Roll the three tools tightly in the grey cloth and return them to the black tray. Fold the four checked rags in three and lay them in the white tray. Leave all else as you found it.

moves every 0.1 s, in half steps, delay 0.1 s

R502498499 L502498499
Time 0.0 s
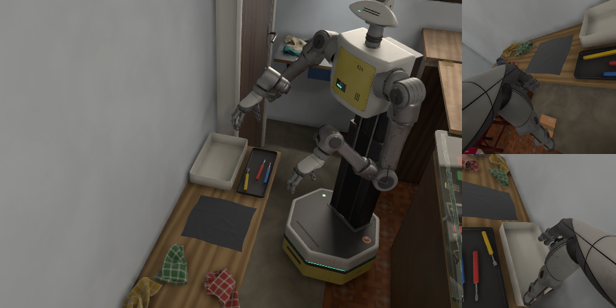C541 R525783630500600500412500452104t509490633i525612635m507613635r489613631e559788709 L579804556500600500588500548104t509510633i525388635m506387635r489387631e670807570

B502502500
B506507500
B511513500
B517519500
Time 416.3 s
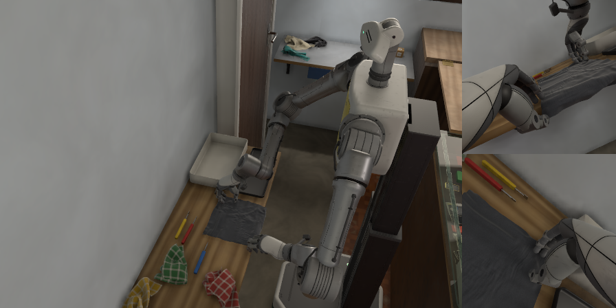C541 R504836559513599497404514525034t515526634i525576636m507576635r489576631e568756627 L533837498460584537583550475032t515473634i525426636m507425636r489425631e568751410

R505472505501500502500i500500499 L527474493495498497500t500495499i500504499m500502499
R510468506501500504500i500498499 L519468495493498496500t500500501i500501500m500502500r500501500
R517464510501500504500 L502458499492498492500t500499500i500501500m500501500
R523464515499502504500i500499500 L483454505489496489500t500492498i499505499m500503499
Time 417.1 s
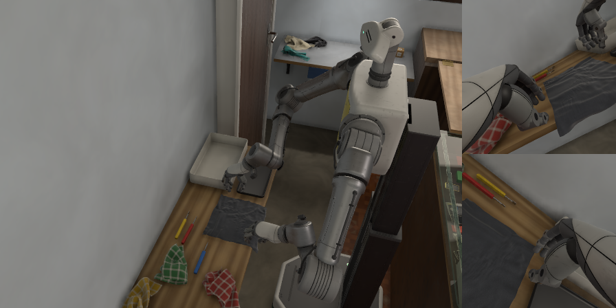C541 R513821565505600498404506528034t515526634i525576635m507576635r489576631e573754639 L527820499474594521591531473025t515470634i525429635m506428635r489427631e562740404

R548488518504502507500e523502525 L437480519488498487500e445484519
R546494517504500507500e522502521 L429492521489498490500e443490527
R548498516502500508500e526506520 L418498526489500490500e437492535
R550498516502500508500 L408498528489500490500e434490538
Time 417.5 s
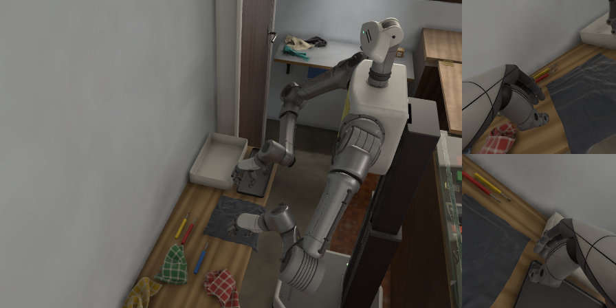C541 R523819569499600500404499529034t515526634i525576635m507576635r489576631e579755644 L511818503484598512594519471026t515470634i525428635m507428635r489427631e550737410

R549496514502500506500 L400498530492500492500e431488543
R551498511502500506500 L399498531492502494500e432486547
R551498511504500507500 L400498530492502494500e435486550
R549498512504500507500 L402498530492500494500e438486554
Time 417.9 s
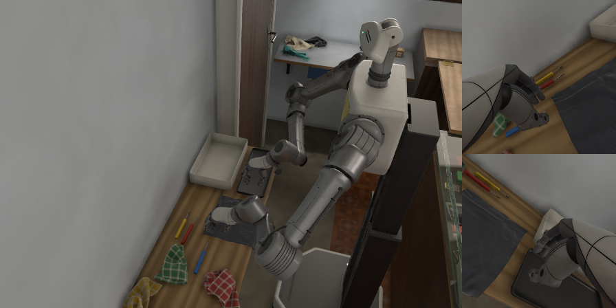C541 R532819571494600501404494528034t515526634i525576635m507576635r489576631e584757647 L492819508489599507595512470026t515470634i525428635m507428635r489427631e539735417

R548500510502500508500 L408500526492500494500e443486552
R546500511502500506500 L420500525495502495500e451488550
R542500510502500506500 L435502521497502495500
R537500509502500506500 L448504516497500495500
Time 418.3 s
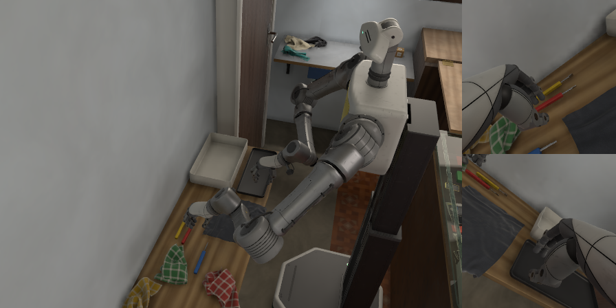C541 R542819574488599503405488528034t515526634i525576635m507576635r489576631e592759650 L471820515496600502595505468026t515470634i525428635m507428635r489427631e524731430

R536502505502500506500 L462516512497500497500
R535504505502500506500 L471528508497500497500
R528506505 L481534505
R522504505501500504500 L488530503499500498500
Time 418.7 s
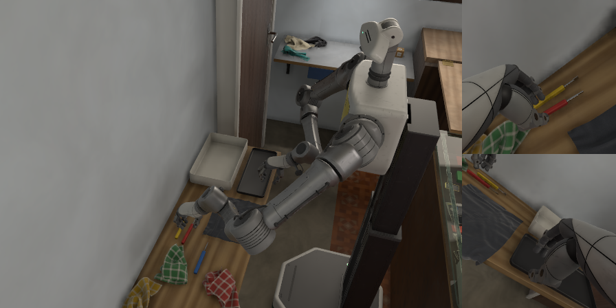C541 R549819575484599504405484528034t515526634i525576635m507576635r489576631e596761651 L464825516499600500595501468026t515470634i525428635m507428635r489427631e522732436

R513502503 L497518503
hold
R502500499
hold
hold
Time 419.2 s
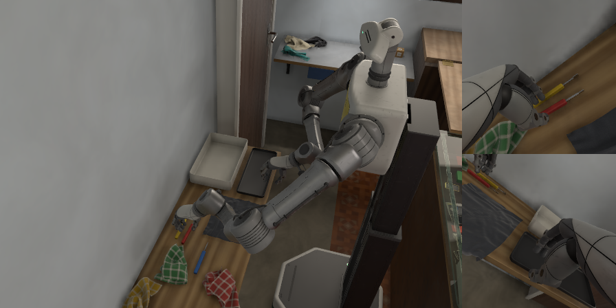C541 R550820575483598505406482528034t515526634i525576635m507576635r489576631e599762651 L463828517500600500595500468026t515470634i525428635m507428635r489427631e522735438

hold
L502504499t500498500i500502500m500502500r500503500
L502512499t501494499m500501500
L502518499500502500500t500499500i500500501r500501500
L502520499i500501500m500501500r500501500e499508513
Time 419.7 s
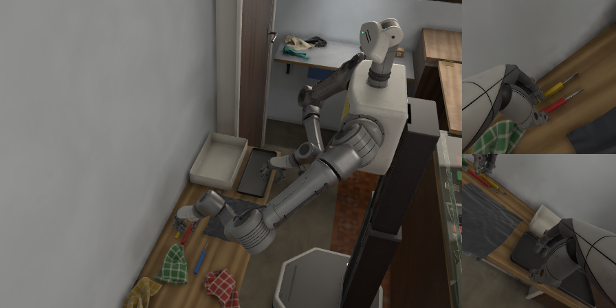C541 R551820575483598505406483528034t515526634i525576635m507576635r489576631e599762651 L463830517500600500595500468021t516467634i525430635m507429635r489430631e522736439

L501522498i500501500
L502520499500502500500
L502518499
L500510500r500499500
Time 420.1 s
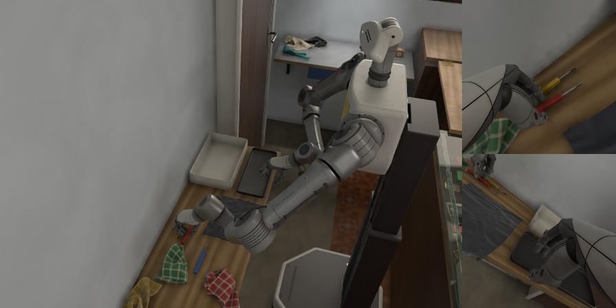C541 R550820575483598505406483528034t515526634i525576635m507576635r489576631e599762651 L463835517500600500594500467022t515469634i525431635m507430635r489430631e523738441

L502504499
hold
hold
hold
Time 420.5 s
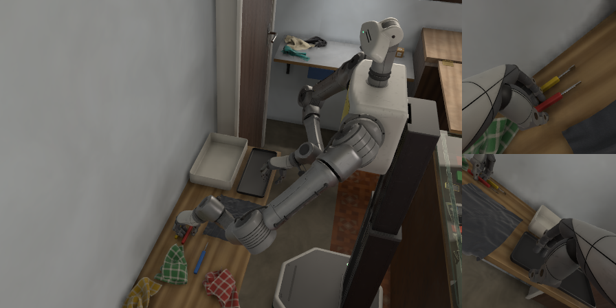C541 R551820575483598505406483528034t515526634i525576635m507576635r489576631e599762651 L463836516500600500594500466022t515469634i525431635m507431635r489429631e523739441

Lt500497500i500502500m500502501r500502500
L501500502t501495500i500505500m500504500r500505500
Lt501495500i500505500m500505500
Lt501495500i500505500m500505500r500505500
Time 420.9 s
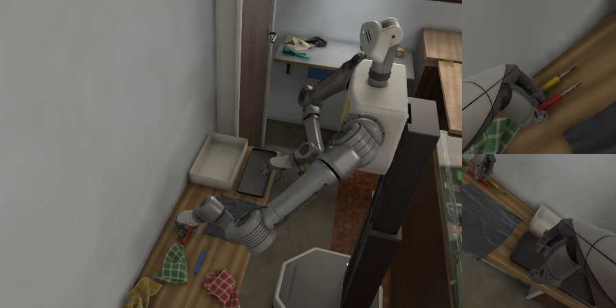C541 R551820575483598505406483528034t515526634i525576635m507576635r489576631e599762651 L463836517500600500594500467015t516465634i525434636m506434635r489433631e523739441

L502500499t501495500i500505500m500504500r500505500
Lt500498500i500505500m500504500r500505500
Lt500497499i500502499m500500499r500506500
Lt501491497i499504498m500501499
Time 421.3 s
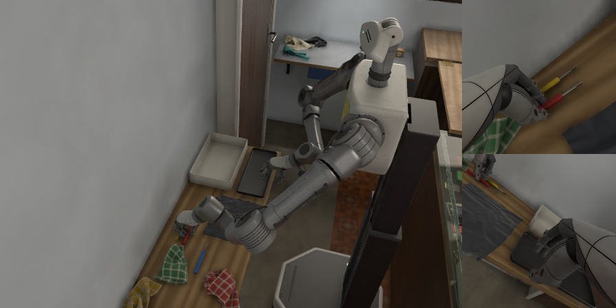C541 R551820575483598505406483528034t515526634i525576635m507576635r489576631e599762651 L463836517500600500594500467009t516464635i525438636m507438635r489439632e523739441

Lt502485495i499506497m500502499r500502499
Lt502484495i499507497m500503499r500503499
Lt501485495i499508497
Lt501486495m500503499r500502499
Lt501486495r500503499
Lt501486496
Lt501486496r500502499
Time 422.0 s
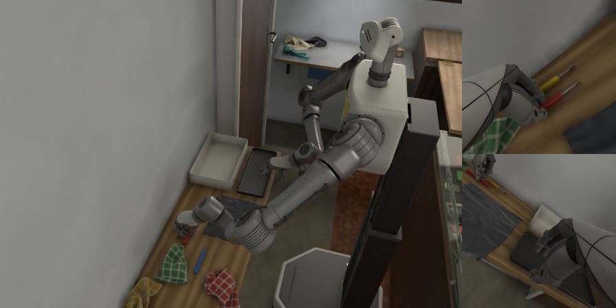C541 R550820575483598505406483528034t515526634i525576635m507576635r489576631e599762651 L463836517500600500594500466007t517462634i525438635m507438635r489440632e523739441

L502494501t501486496r500503499
L502484501t501486495
L504474501t501486495r500502499
L506468500t501486495r500503499
L511468501t501486496
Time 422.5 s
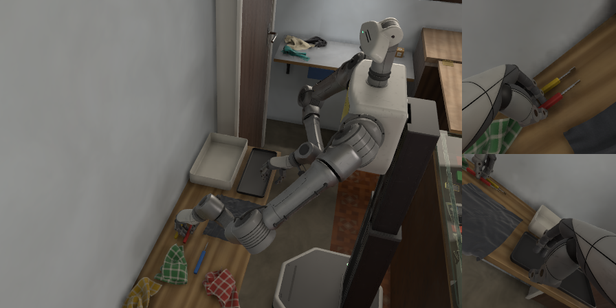C541 R550820575483598505406483528034t515526634i525576635m507576635r489576631e599762651 L463834517500600500594500466007t517462634i525438635m507438635r488440632e523738440

L521474503t501486496
L537478507500498500500t501486496
L557480512t501486495e503496489
L571480517500498500500t501486495
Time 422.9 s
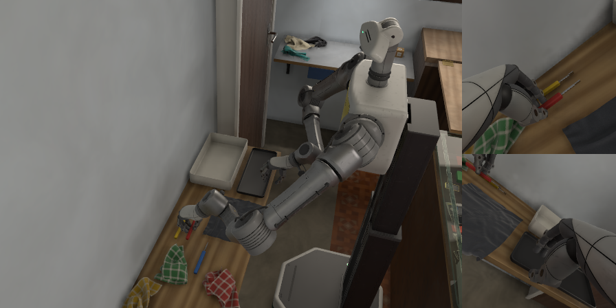C541 R550820575483598505406483528034t515526634i525576635m507576635r489576631e599762651 L468828517500600500594500467007t516462634i525438635m507438635r488440632e523735437

L579482518500496500500t501486495
L584486521t501486496
L584490519t501486496e512516499
L579496518499498498500t501486496e511518503
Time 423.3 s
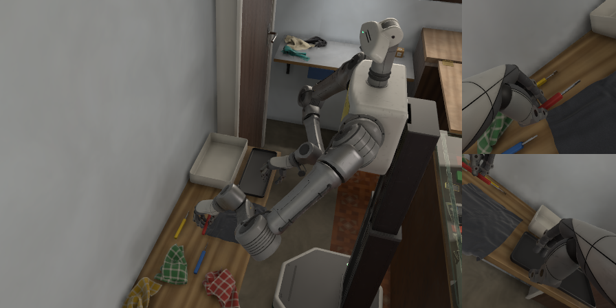C541 R551820575483598505406483528034t515526634i525576635m507576635r489576631e599762651 L484824521499600500595501469007t517462634i525438635m507438635r488440632e526737433

L575504517t501486495e514526507
L573510518t501486495e517532510
L575516517498498501500t501486495e520536511
L573518518t501486496e521538515
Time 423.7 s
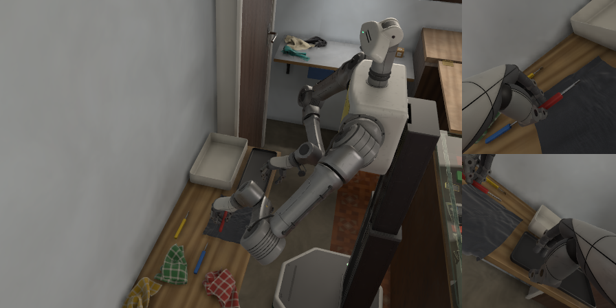C541 R550820575483598505406483528034t515526634i525576635m507576635r489576631e599762651 L500825524500600500595500470007t517462634i525438635m507438635r488440632e530743434

L568522515t501486496e523538515
L560522515t501486496e522534513
L546518511t501486495e518526512
L533512506t501486495e510516508
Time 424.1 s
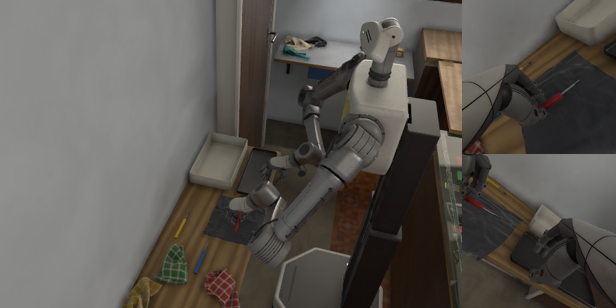C541 R551820575483598505406483528034t515526634i525576635m507576635r489576631e599762651 L515830528500600500596500471007t516462634i525438635m507438635r488440632e535751437

L516504504t501486495r500504498
Lt501486495
Lt501486496
Lt501486496r501502499
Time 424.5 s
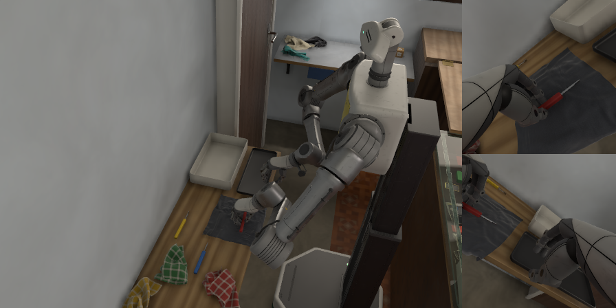C541 R551820575483598505406483528034t515526634i525576635m507576635r489576631e599762651 L519831529500600500596500471007t517462634i525438635m507438635r488441631e536753438

Lt501486495
Lt501485495i499507498
L502500499t501486495
L501500498t500486496
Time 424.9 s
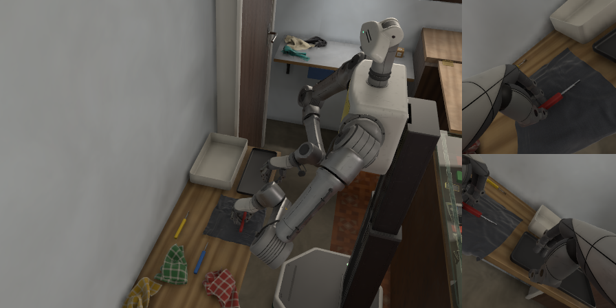C541 R550820575483598505406483528034t515526634i525576635m507576635r489576631e599762651 L519831529500600500596500471007t517462634i525438635m507438635r489440631e536753438

Lt500486495i499508497
Lt500486495
Lt501486495
Lt501486496
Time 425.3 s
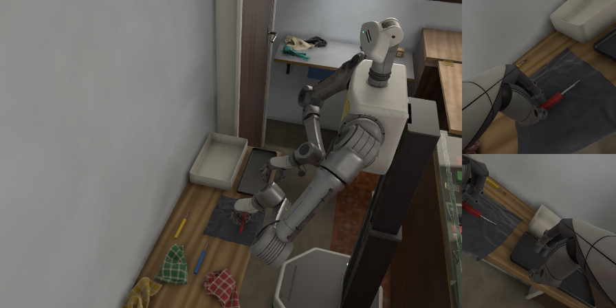C541 R551820575483598505406483528034t515526634i525576635m507576635r489576631e599762651 L519831528500600500596500471007t517462634i525438635m507438635r489440631e536753437

L502502501t501486496
L501504502500502500500t501486496
L500508500500504500500t501486495
L498510501500504500500t501486495
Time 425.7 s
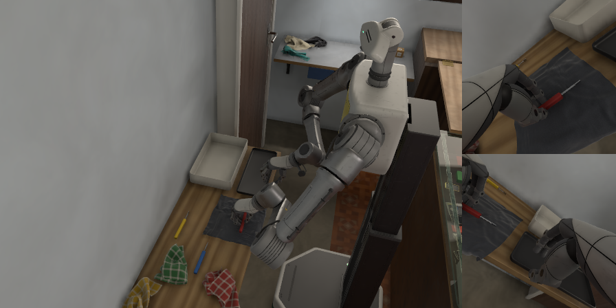C541 R551820575483598505406483528034t515526634i525576635m507576635r489576631e599762651 L519832529500600500596500470007t516462634i525438635m507438635r489440631e537753438

L498512501500504500500t501486495
L499512502500506500500t501486496
L501510502t501486496
L500506500500504500500t501486496
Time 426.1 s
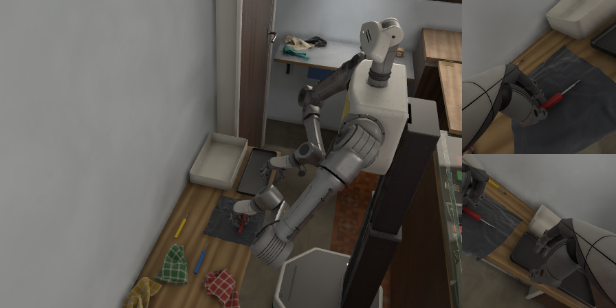C541 R550820575483598505406483528034t515526634i525576635m507576635r489576631e599762651 L518835529500600500594500467007t517462634i525438635m507438635r489440631e537753438

Lt501486495
L502500499t501486495
Lt501486495
Lt501486496
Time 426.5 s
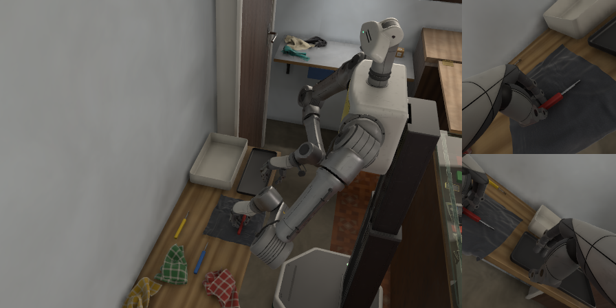C541 R550820575483598505406483528034t515526634i525576635m507576635r489576631e599762651 L518836529500600499594500465007t517462634i525438635m507438635r489440631e537753438

Lt501487496i499507498
Lt500494498i499503499m500501499r500501500
Lt500500499i500500499m500499500r500499500
Lt500501500i500499500
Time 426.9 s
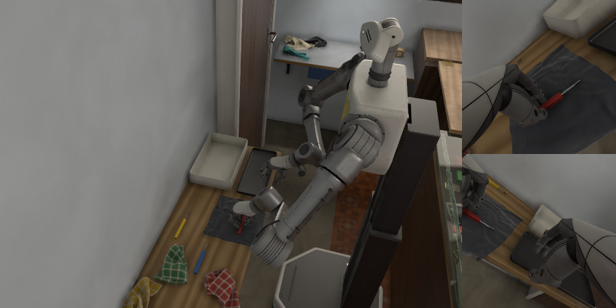C541 R551820575483598505406483528034t515526634i525576635m507576635r489576631e599762651 L518836529500600500594500465008t516462634i525437635m507438635r489440631e537753438

Lm500499500r500499500
Lt500501500i500499500m500499500r500499500
Lt500501500i500498500m500498500r500498500
Lt499505500i500495500m500494500r500494500
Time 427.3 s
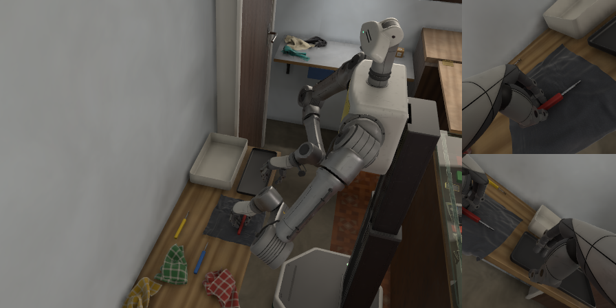C541 R551820575483598505406483528034t515526634i525576635m507576635r489576631e599762651 L518836529500600500594500465011t516464634i525436635m507437635r489438631e537753438

Lt499505500i500494500m500494500r500491500
Lm500495500
hold
hold
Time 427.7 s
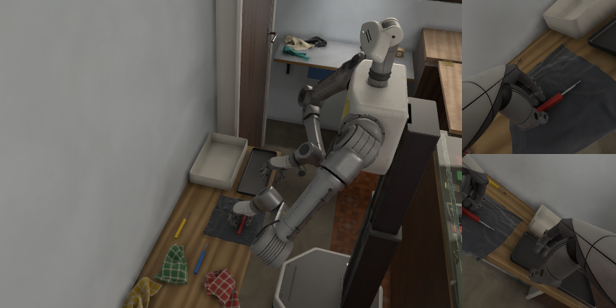C541 R551820575483598505406483528034t515526634i525576635m507576635r489576631e599762651 L518836529500600500594500465022t515469634i525430635m507430635r489430631e537753438

hold
hold
L502486499t500502500i500498500m500498500r499498500
L502476499
L500470500500498500500e489486497
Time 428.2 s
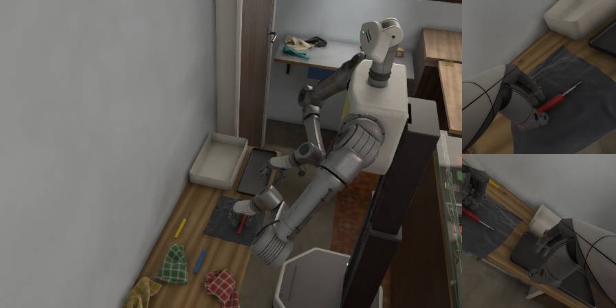C541 R550820575483598505406483528034t515526634i525576635m507576635r489576631e599762651 L518834529500600500594500465025t515470634i525429635m507428635r489428631e536753438

L496468499e487484497
L485470498500498500500e484482496
L472472495e482478496
L450474492501498502500e478470495
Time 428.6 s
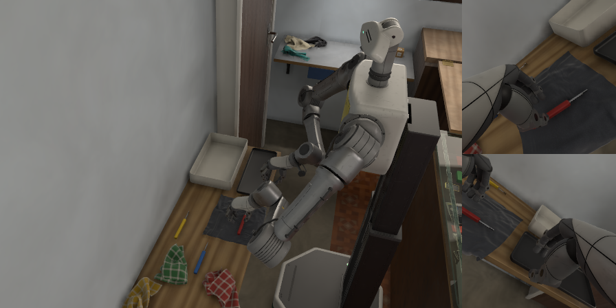C541 R551820575483598504406483528034t515526634i525576635m507576635r489576631e599762651 L515828528500600500594500467027t515471634i525428635m507428635r488427631e534750436

L431474491e472464495
L418476488500498500500e470462496
L412478488e471462499
L414482488e474464503
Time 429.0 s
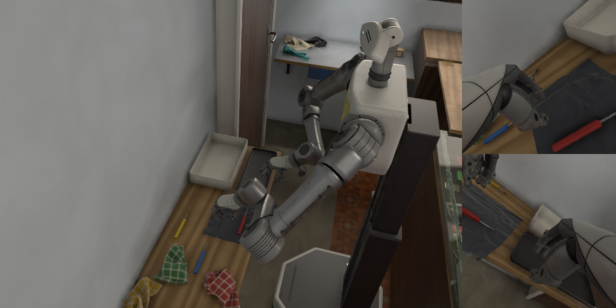C541 R550820575483598505406483528034t515526634i525576635m507576635r489576631e599762651 L499823527500600500595500468027t515471634i525428635m507427635r488427631e529743435

L418490488e477470506
L421498492e478480512
L421504492e482488517
L419510492501500504500e485494521
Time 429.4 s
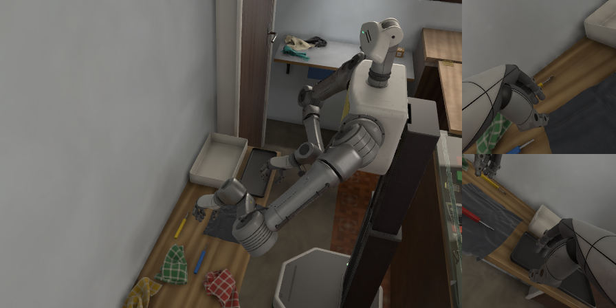C541 R551820575483598505406483528034t515526634i525576635m507576635r489576631e599762651 L481822524500600500595500468027t515471634i525428635m507427635r488427631e523736436

L417516493e486500526
L424520493501500504500e487506528
L430518494502498506500e489510530
L447516495
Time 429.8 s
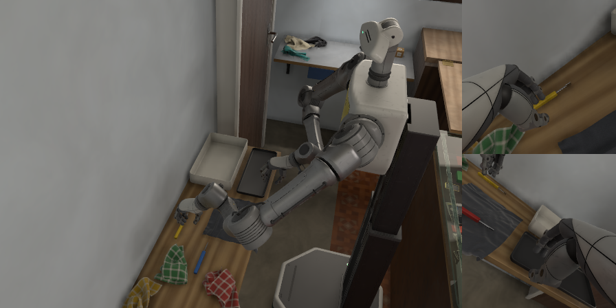C541 R550820575483598505406483528034t515526634i525576635m507576635r489576631e599762651 L463826523499600500595501468027t515471634i525428635m507427635r488427631e520735441

L464512497501500504500
L483506498
hold
hold
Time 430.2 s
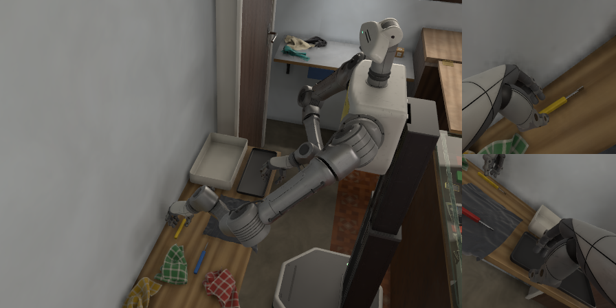C541 R550820575483598505406483528034t515526634i525576635m507576635r489576631e599762651 L455829523497600501595503468027t515471634i525428635m507427635r488427631e519737445

hold
L501508502500500500500
L499518502499502498500
L499524502499504498500
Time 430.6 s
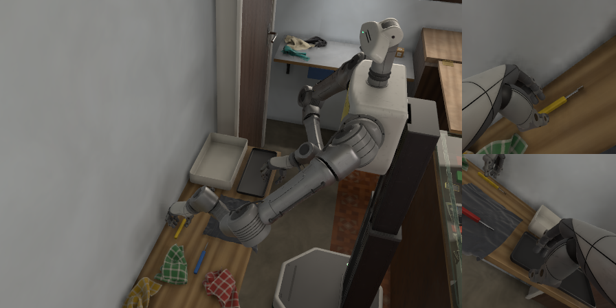C541 R551820575483598505406483528034t515526634i525576635m507576635r489576631e599762651 L455830523497600501595503468027t515471634i525428635m507427635r488427631e519737446

L501524502499504498500
L501522502499502498500
L500516500
L502508501
